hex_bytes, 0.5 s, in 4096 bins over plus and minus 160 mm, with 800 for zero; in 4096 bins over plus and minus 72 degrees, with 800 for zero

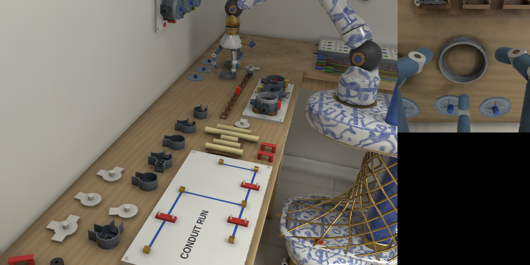R 157 612 1679, 0 100 0, -73 0 -68, 89, tips 0 -53 147, 46 26 146, -45 26 147. Base. Camera 655, 2 49 87, 100 -5 0

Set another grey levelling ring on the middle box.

7FB7F48E78008008007DF8008738007AA7CA8018507CA800800800800
